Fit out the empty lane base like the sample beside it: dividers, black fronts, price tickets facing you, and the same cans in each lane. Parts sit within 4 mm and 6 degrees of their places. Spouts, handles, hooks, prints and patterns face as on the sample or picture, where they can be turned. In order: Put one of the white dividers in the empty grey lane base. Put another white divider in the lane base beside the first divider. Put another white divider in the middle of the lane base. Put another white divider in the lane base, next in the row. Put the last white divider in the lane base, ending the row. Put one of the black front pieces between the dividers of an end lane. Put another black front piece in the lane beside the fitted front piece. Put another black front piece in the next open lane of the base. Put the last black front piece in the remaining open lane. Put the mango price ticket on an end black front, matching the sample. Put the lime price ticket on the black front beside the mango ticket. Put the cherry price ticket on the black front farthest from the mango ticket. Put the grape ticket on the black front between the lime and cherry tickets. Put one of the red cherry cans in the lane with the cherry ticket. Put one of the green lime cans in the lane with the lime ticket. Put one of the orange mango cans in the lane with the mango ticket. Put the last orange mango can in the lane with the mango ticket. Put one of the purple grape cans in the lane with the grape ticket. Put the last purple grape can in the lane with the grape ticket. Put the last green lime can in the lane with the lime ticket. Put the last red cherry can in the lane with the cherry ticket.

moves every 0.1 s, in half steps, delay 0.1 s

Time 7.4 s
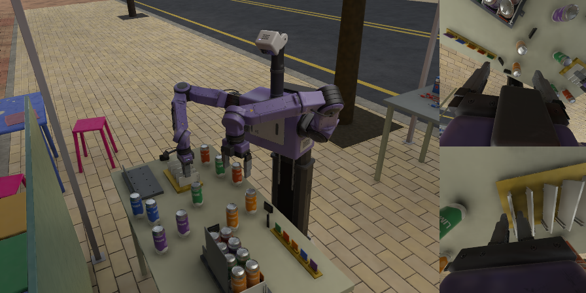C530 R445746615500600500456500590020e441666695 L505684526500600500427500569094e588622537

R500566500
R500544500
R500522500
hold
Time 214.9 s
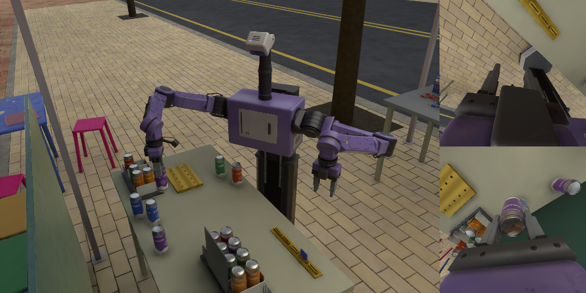C530 R423702561500600499496499400048e424651643 L588710521500600500418500558053e656684561

R396500644502588499500
R396502644502590499500
R396502644502590499500
R398502643502588499500
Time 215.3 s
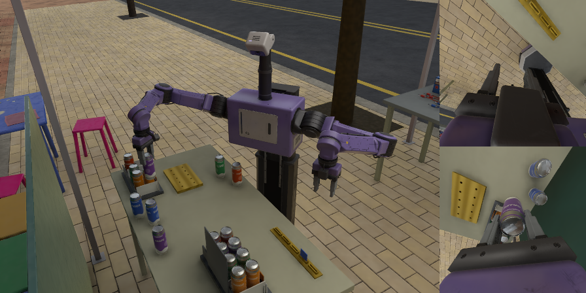C530 R405702585500600499447499415048e420655666 L588710521500600500418500558053e656684561

R398502643502588499500
R398500643502588499500
R397502641502588499500
R405502634502582499500
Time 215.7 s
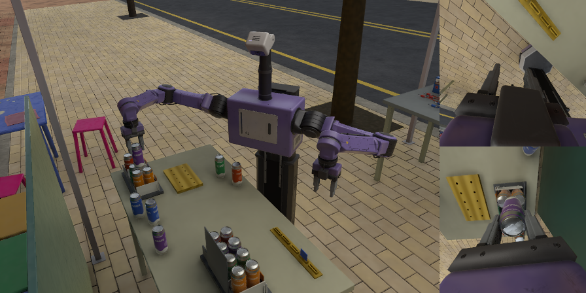C530 R388702609500600499412500452048e421663684 L588710521500600500418500558053e656684561

R414502620502574499500
R433500594503558501500
R453504565503542501500
R475514536503524501500
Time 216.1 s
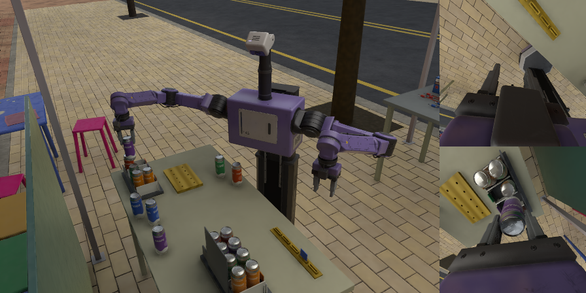C530 R375702628500600499400500490048e423670693 L588710521500600500418500558053e656684561

R488532517
R496558506500504500500
R498580501
R500578500
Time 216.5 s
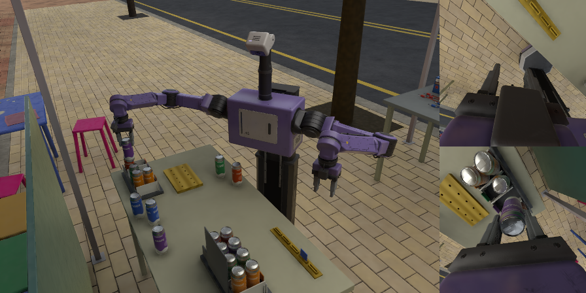C530 R372707631500600500400500498048e424673695 L588710521500600500418500558053e656684561

R500562500
R502532499
R502514499
hold
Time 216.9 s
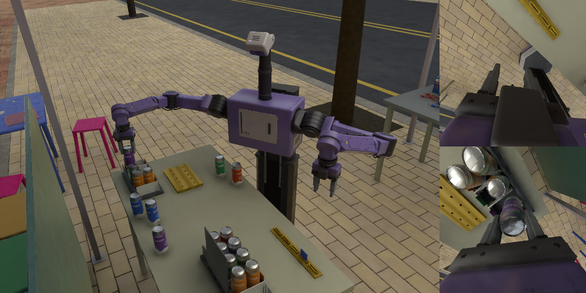C530 R372719631500600500400500498048e424676696 L588710521500600500418500558053e656684561

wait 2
R501504502
R501512502501498502500
R501534502
R500558500
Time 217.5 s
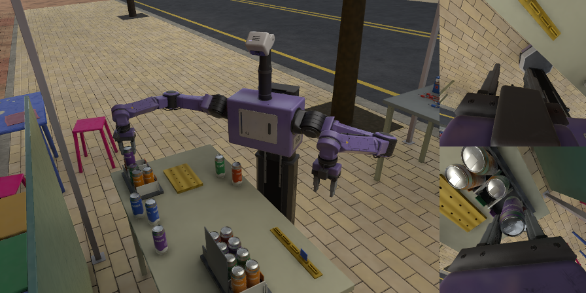C530 R372720631500600500400500498048e424676697 L588710521500600500418500558053e656684561

R500576500
R500584500
R500570500
R502550499
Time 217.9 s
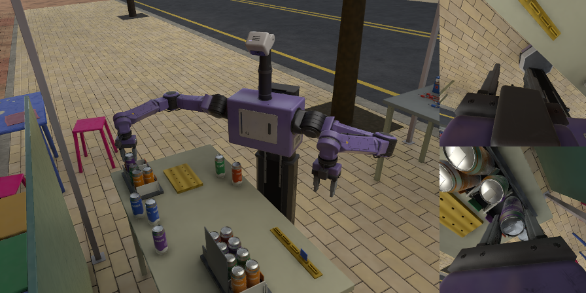C530 R372731631500600500400500497048e425678697 L588710521500600500418500558053e656684561

R502526499500500500500
hold
hold
hold
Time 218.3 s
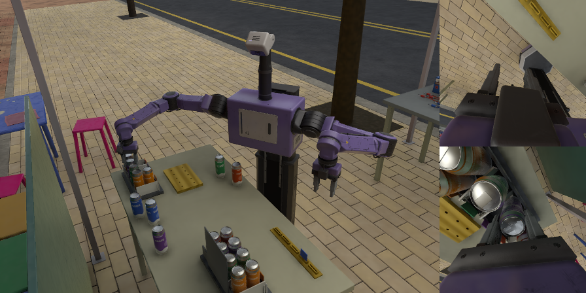C530 R372738631499600500400499497048e425678697 L588710521500600500418500558053e656684561

hold
R500502500499500498510
R500502500500500500506
hold
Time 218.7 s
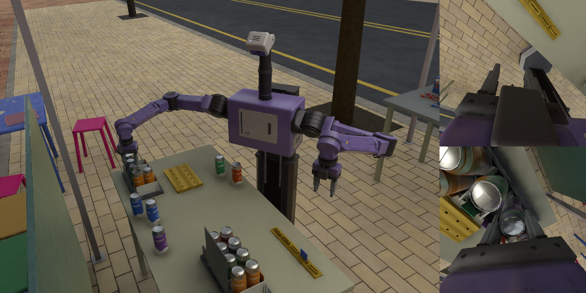C530 R372738631500600500400500497059e425678697 L588710521500600500418500558053e656684561

R500500500500500500500
hold
hold
R500488500
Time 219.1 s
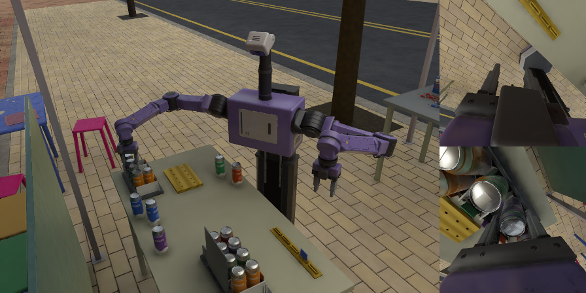C530 R372738631500600500400500497054e425678697 L588710521500600500418500558053e656684561

R500472500
R500448500
R500432500
R500434500
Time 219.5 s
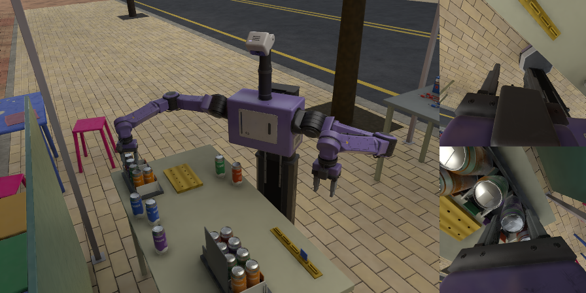C530 R372734631500600500400500497054e425678697 L588710521500600500418500558053e656684561

R500448500
R501470502
hold
R500496500
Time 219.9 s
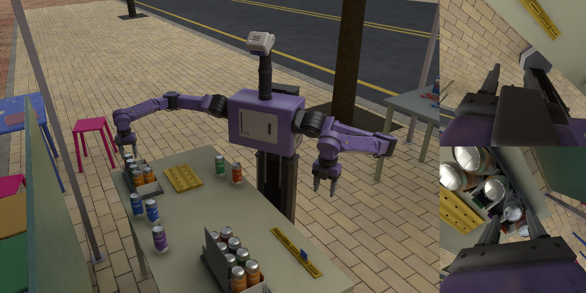C530 R372725631500600500400500497054e425677697 L588710521500600500418500558053e656684561

hold
hold
B500500504
B500500514
B500500530
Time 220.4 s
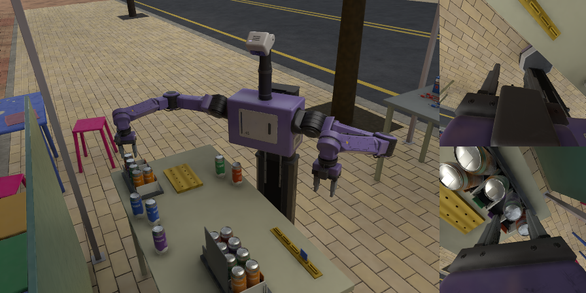C530 R372724631500600500400500497054e424677697 L588710521500600500418500557053e656684561

R501500497 B500500545
R502498495 L504500500 B500500558
B500500567
B500500574
